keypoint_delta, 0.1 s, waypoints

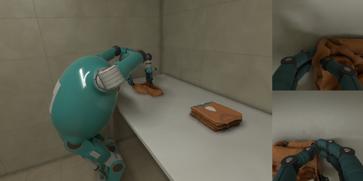R -64 428 1350, 21 97 11, -40 -2 92, 0, tips 0 -5 147, 12 7 148, -12 9 149. L 107 451 1426, 5 99 -12, 39 -13 -91, 0, tips 0 7 146, 12 -6 147, -12 -6 147. Base. Camera 490, -2 34 94, 100 5 0

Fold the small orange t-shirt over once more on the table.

R499494501500499498500500498t500506497i500496499m500494498 L500499499506500499502501507t500472483i500522489m500521488 B501500500
